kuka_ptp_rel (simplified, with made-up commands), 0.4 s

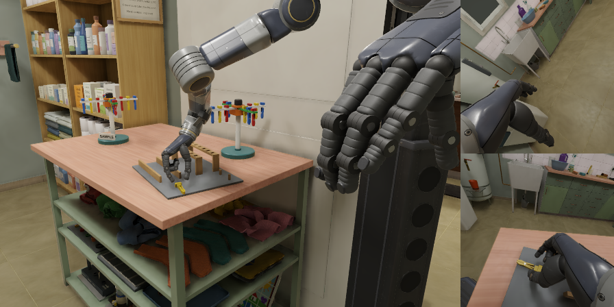R joints 10 59 118 75 -37 -95 -108, 373 -367 847, -8 43 -90, 98 17 0, 18, tips 15 24 125, 15 70 126, 7 44 74, -10 40 66, -21 39 60. L joints -59 -54 116 128 77 -93 -6, 284 405 1129, 0 0 -100, -100 0 0, 96, tips 15 12 123, 21 -106 124, 4 -106 125, -13 -107 122, -28 -104 102. Torso joints 701. Base. Camera 486 626 1215, -26 -92 -28, -96 27 0

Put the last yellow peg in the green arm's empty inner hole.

R: PTP_REL {A1 11.33, A2 -1.55, A3 -4.05, A4 -14.19, A5 -5.00, A6 -4.19, A7 8.59}
R: GRIP(17.5)
L: PTP_REL {A1 0.00, A2 0.01, A3 -0.03, A4 -0.08, A5 -0.02, A6 0.03, A7 -0.06}
